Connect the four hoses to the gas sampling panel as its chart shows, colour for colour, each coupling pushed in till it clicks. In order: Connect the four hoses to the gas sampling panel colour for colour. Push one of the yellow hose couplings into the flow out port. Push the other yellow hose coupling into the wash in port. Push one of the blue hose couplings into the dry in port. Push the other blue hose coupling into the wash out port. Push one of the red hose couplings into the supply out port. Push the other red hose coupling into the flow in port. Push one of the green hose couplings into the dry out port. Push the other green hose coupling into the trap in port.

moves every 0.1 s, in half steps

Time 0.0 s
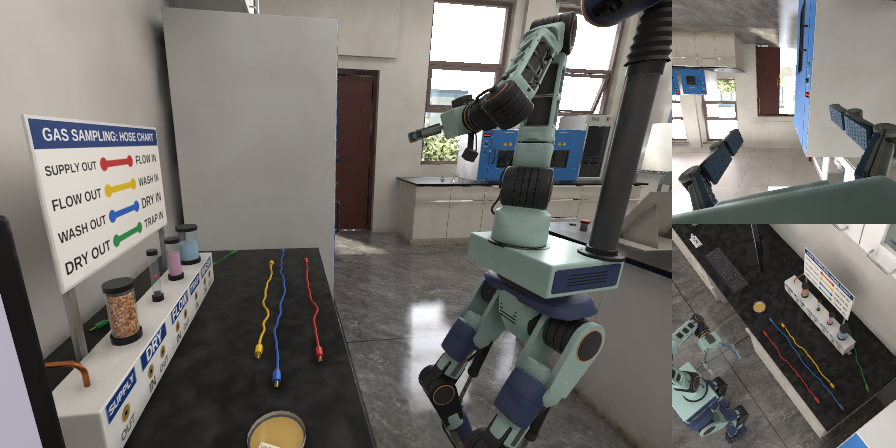C515 R568489475485513598406528482138e629435462

hold
B505502500
B517506500
B532512500
B543516500
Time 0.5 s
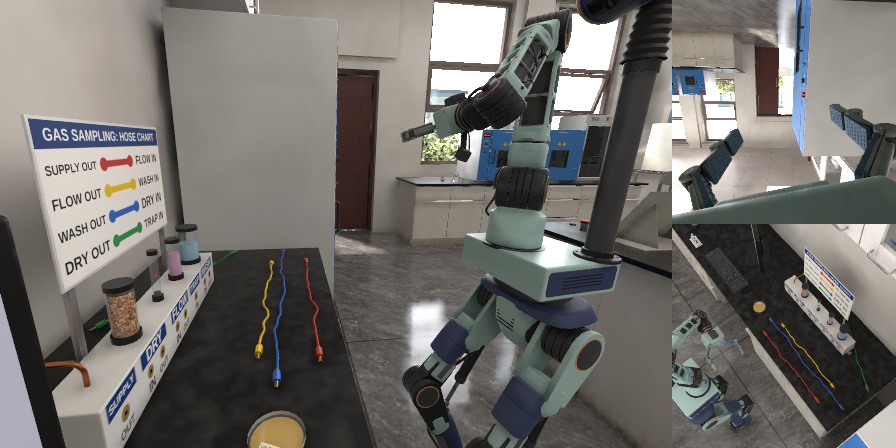C515 R560489469485513598406527482138e623435458

B547517500
B542515500
B530511500
B514505500
hold
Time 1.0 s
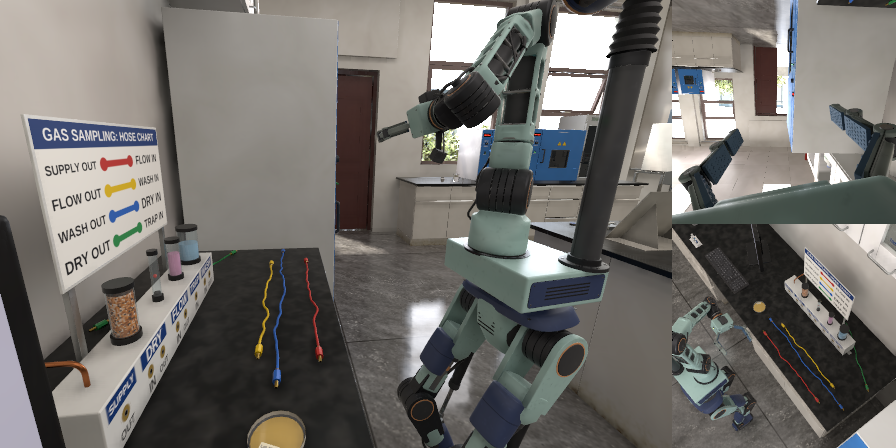C515 R545489459486513598406528482138e606435446

hold
hold
hold
hold
hold
R500504500
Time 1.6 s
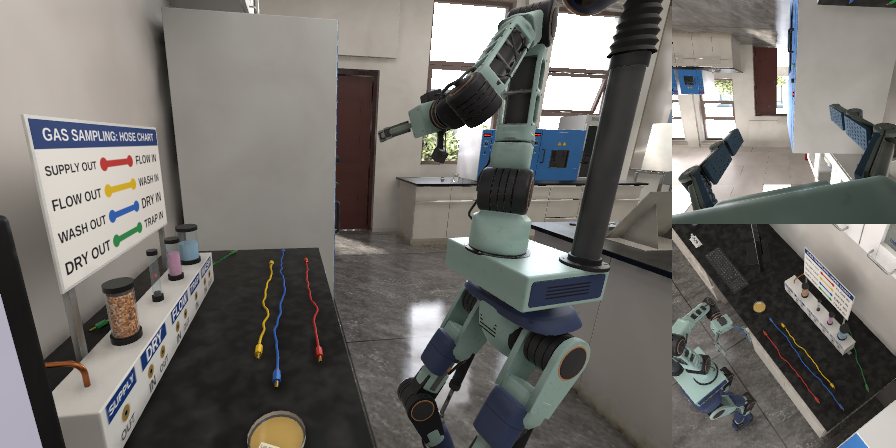C515 R546489460485513598406528482138e607435446

R500516500e500516500
R500528500e502532501
R500538500e502542501
R500548500e497542497
R500554500e494540493
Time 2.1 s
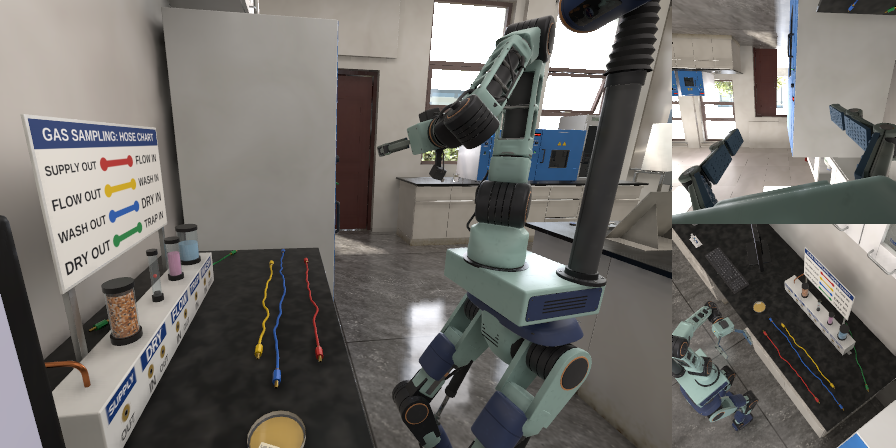C515 R546500460485513598406528482138e606443446

R500548500e497540497
R500542500e500542500
R500540500e501542503
R500540500e501542503
R500542500e502542501
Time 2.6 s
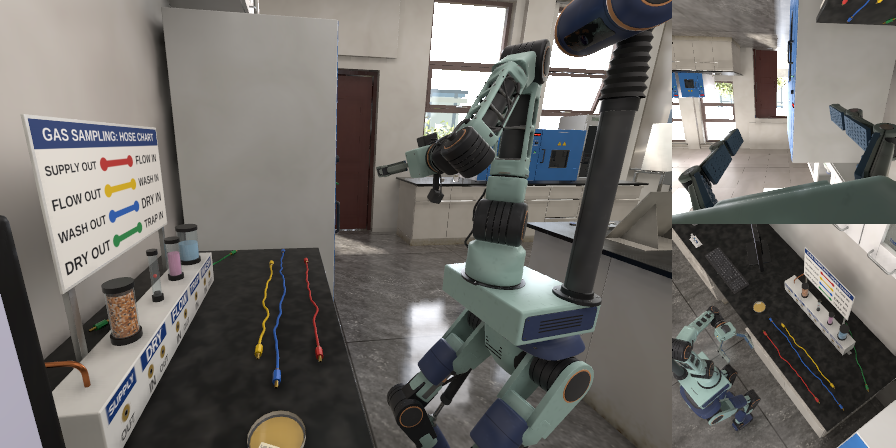C515 R546512460485513598406528482138e606454445

R500540500e502542501
R500540500e501542503
R500540500e500540500
R500542500e500540500
R500542500e500542500
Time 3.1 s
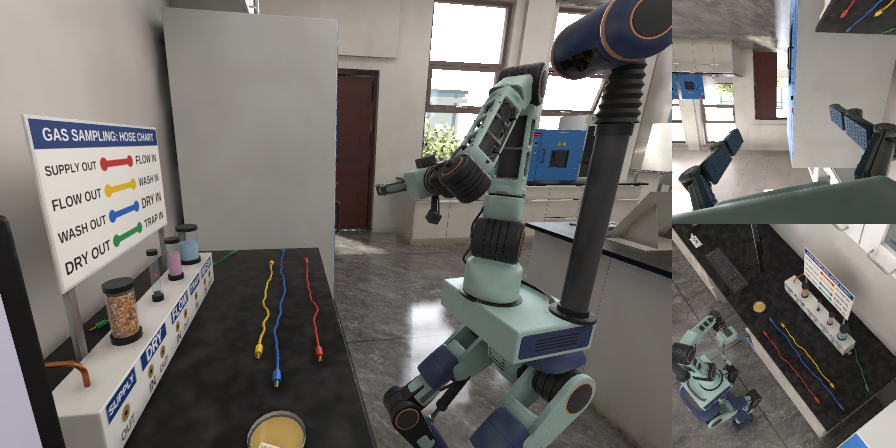C515 R546523460485513598406528482138e606466445

R500540500e500542500
R500536500e503542503
R500526500e505542509
R500514500e504526506
hold
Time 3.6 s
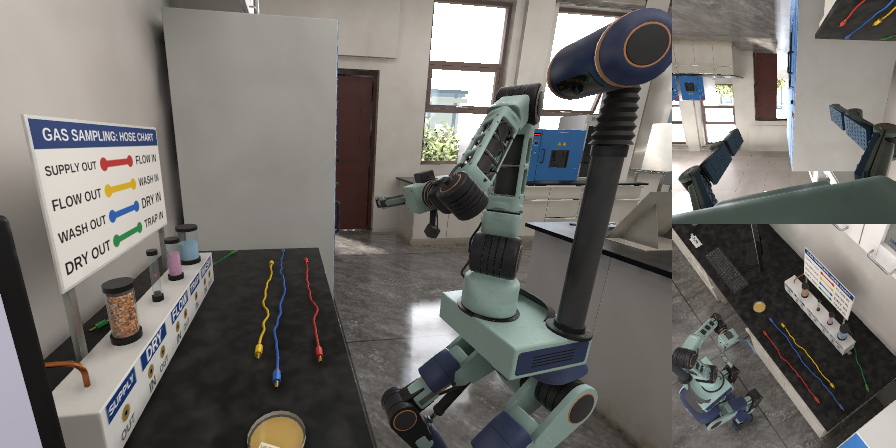C515 R546530460485513598406528482138e607476446

hold
R480526500499500493482
R458554502495502485465
R442572499491506481500
R438578498486510481460
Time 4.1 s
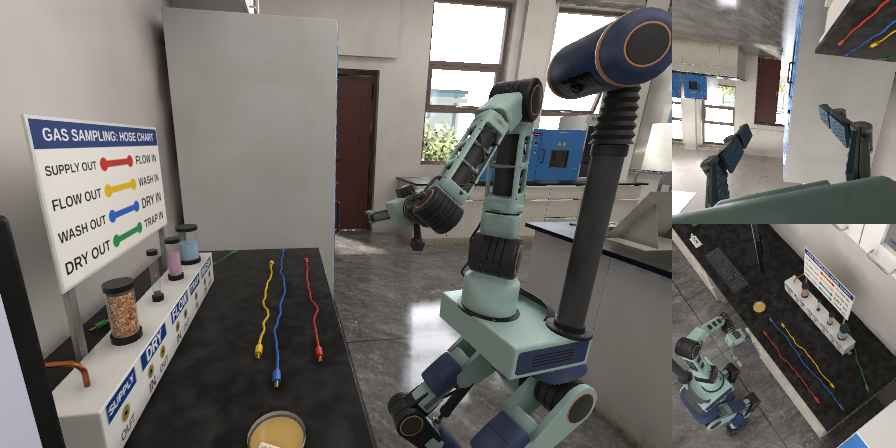C515 R537541460491518598408537484106e599475437

R431580493481516483471
R425576488478520486468
R420566479475520492500
R416556473472522499476
R413546465471522503500
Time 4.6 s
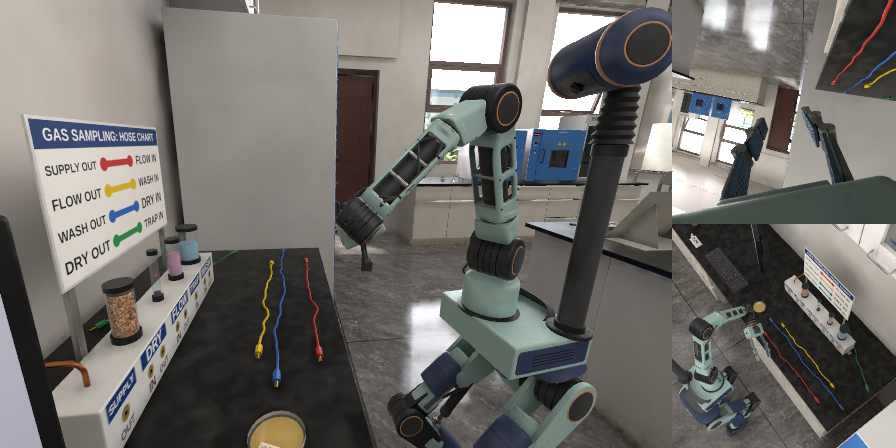C515 R516559454513539591410542495056e575481417

R408540461470520505470
R408532457470518509500
R408526455469516511500
R410520451469512511500
R410516447467510510500
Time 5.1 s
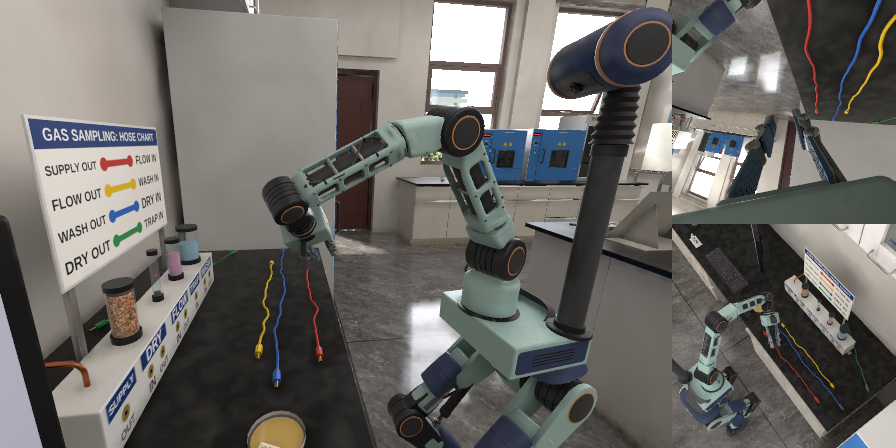C515 R491567442523563574406535500031e556492411

R411510443467508510500
R412506441465506511500
R415502440465504511500
R421498441465504511500
R427498441463500510500
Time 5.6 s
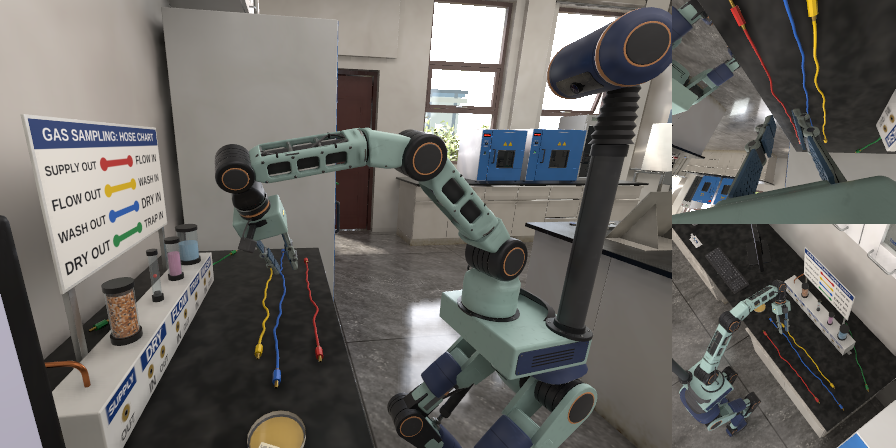C515 R468568426521585548403526496031e540504412

R433496443463500510500
R440500451463500510500
R445510455462500508500
R454524465462500508500
R461540475463504506500
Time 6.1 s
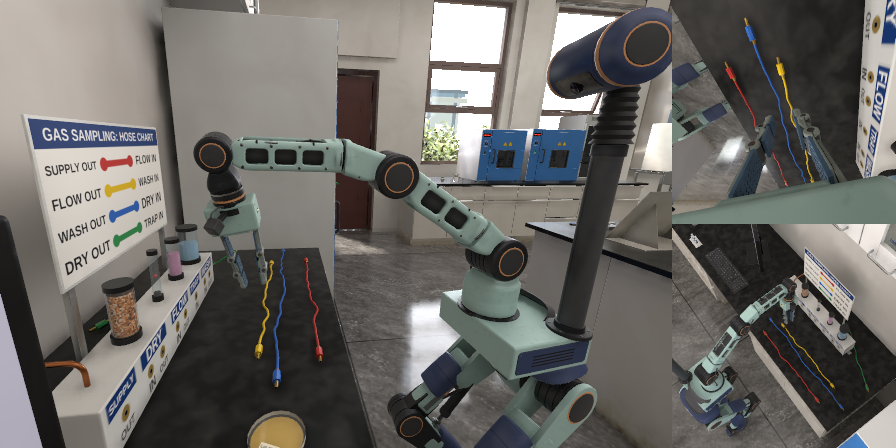C515 R453572414514597517402516489031e529514418

R472552479462504503500
R480560481462504503500
R490556476462502503500
R498548473462500503500
R504538471464500504500
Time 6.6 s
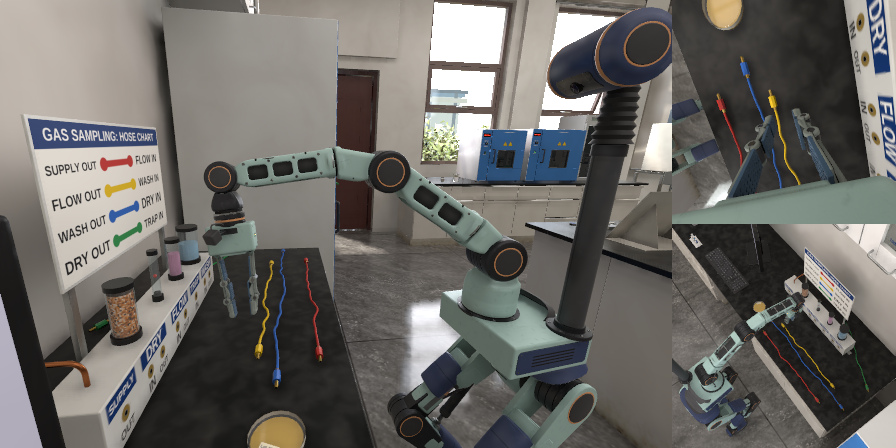C515 R450587409513598483401510487031e527514430

R508528471464500504500e514478534
R511520474462498503500
R513518479464498504500
R518520488464500504500
R525522493462500503500
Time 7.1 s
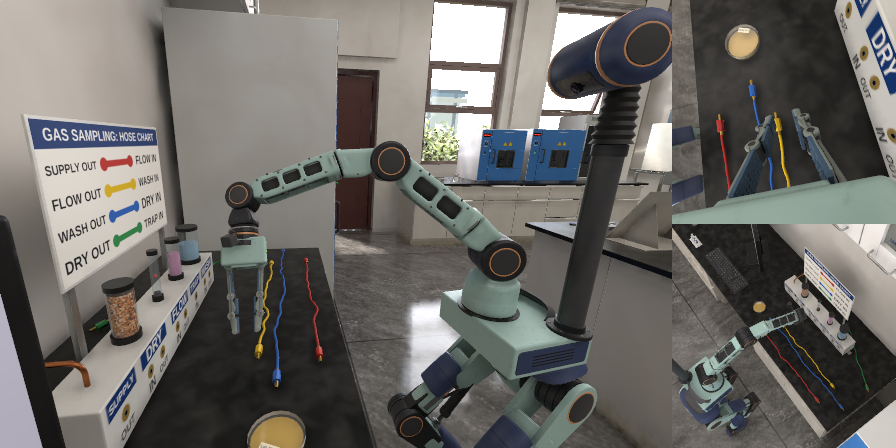C515 R453593403510586450401502484031e530509441

R526528505467500501500
R526532511475500498500
R517522507484500497500
hold
hold
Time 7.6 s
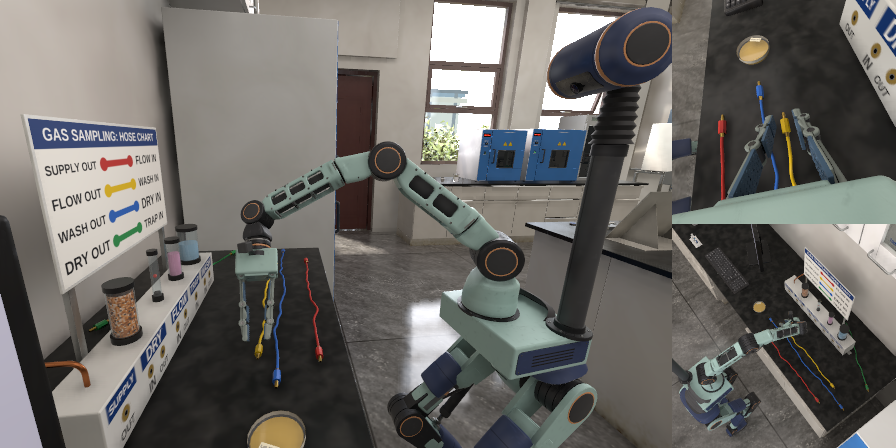C515 R458598404510577437401500483031e531510450

hold
hold
R503510508500504500500
R505520513501506498500
R504522510
R501522503
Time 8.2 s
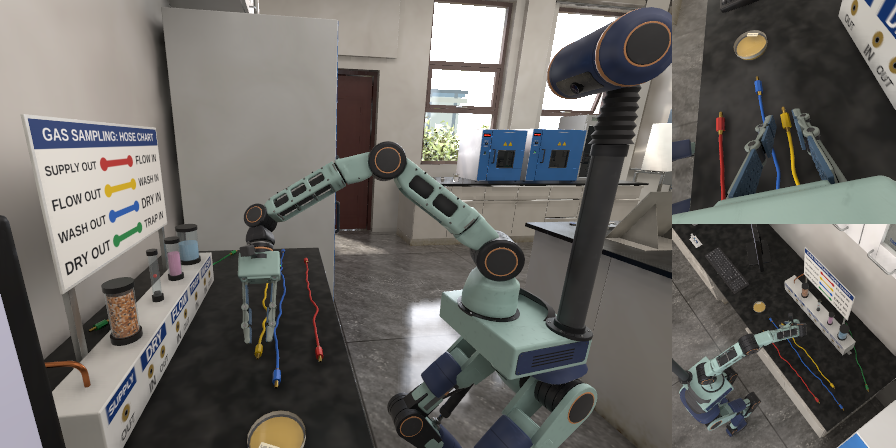C515 R458602406509577437401501486031e531510451

R500520500
R500518500
R500516500
R500512500
R500506500
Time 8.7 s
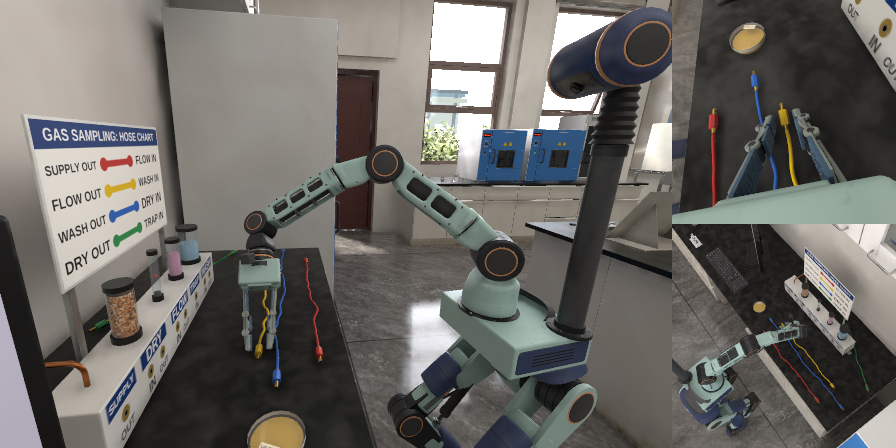C515 R458606406509577437401500486031e529512452

R500506500502500501500
hold
hold
R501504503500502500493
R501502503500504500490
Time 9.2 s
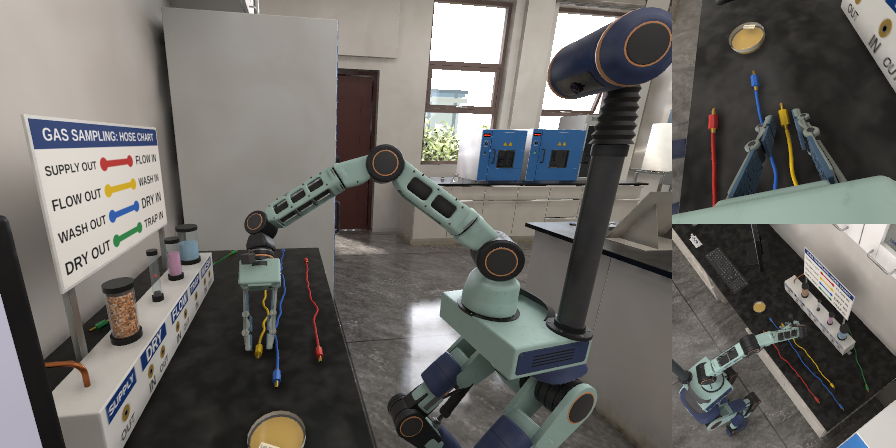C515 R458606406509577437401500486031e530512452

R499500502500502500490
R497500501500500500477
hold
hold
hold
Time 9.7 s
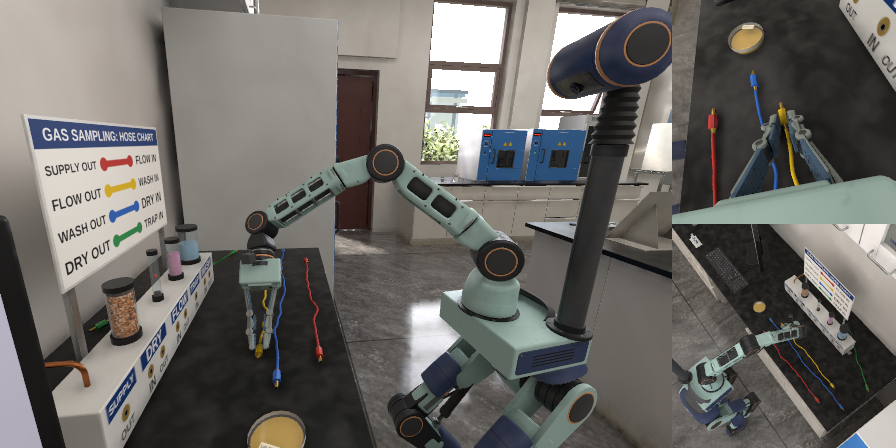C515 R458606406508577437401500487015e530511452

R500498500500502500500
R497488501500510500500
R495476502500518500500
R493462506502526501500
R489454506502534501500
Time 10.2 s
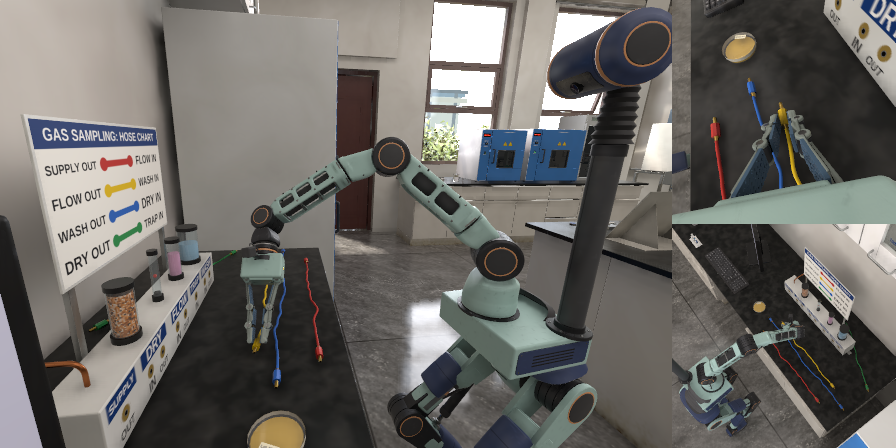C515 R457601407500577437400500500014e534506452

R486450507500538500500
R485456509500538500500
R484460513500538500500
R481462514500538500500
R479466515500538500500
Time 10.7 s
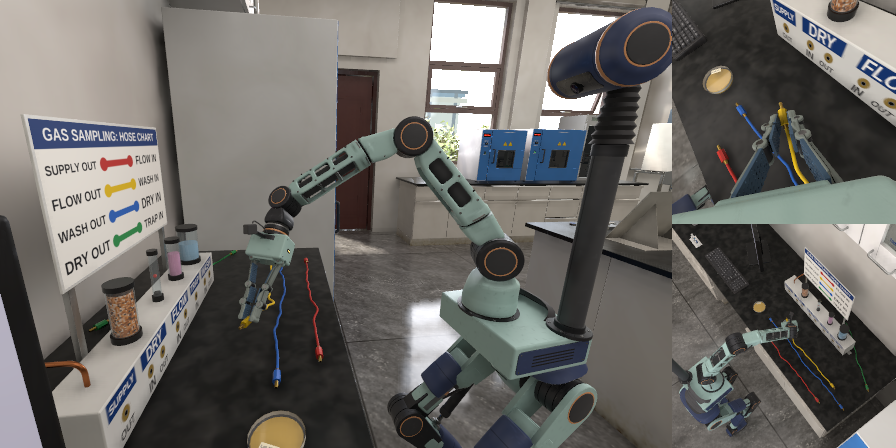C515 R453589410477577441407500536014e546494449

R476472516500538500500
R474476521500538500500
R470482524500538500500
R467490527500540500500
R463498532502538501500
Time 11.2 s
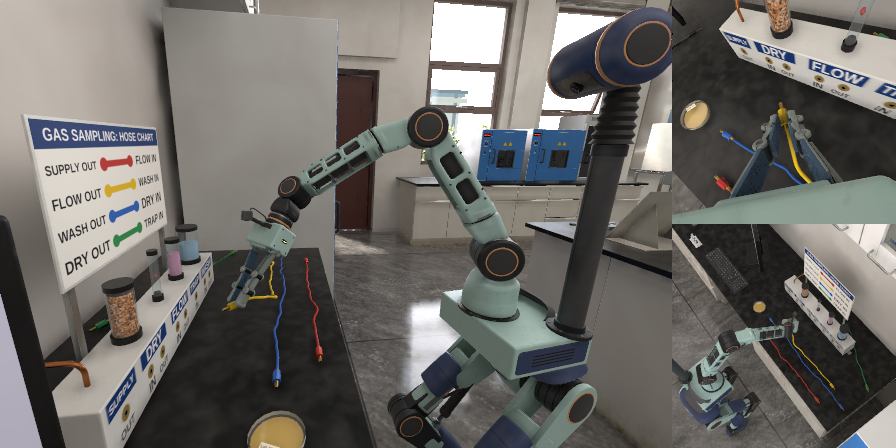C515 R445583416458577453426500567014e552490445

R461506531502538501500
R460508533502538501500
R462512528499538502500
R463518526499538502500
R467526523502538501500
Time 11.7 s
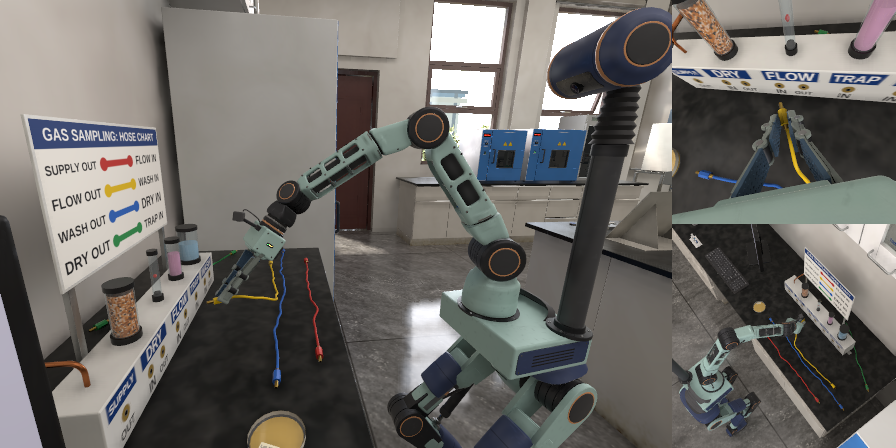C515 R435586424444577470454500589014e551490441

R467530516502538501500
R469536511502538501500
R471538507502536501500
R470530500500526500500
R468518498500514500500
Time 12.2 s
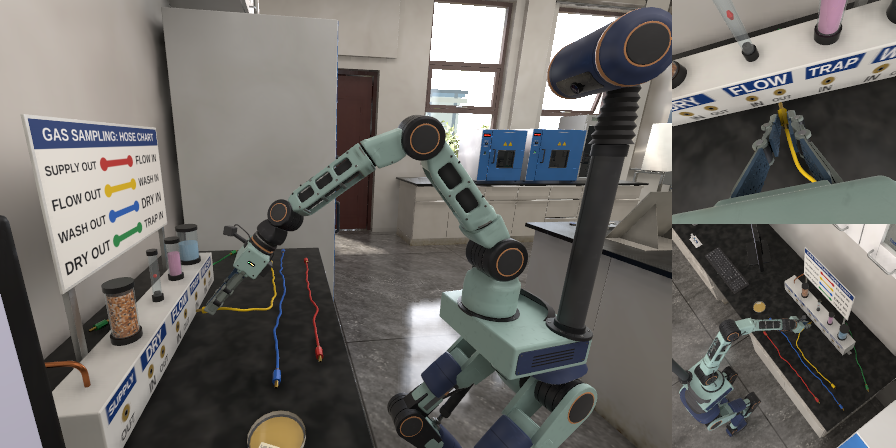C515 R426595426437577490485500599014e544496428

R481510499
hold
R500498500
hold
R498500499
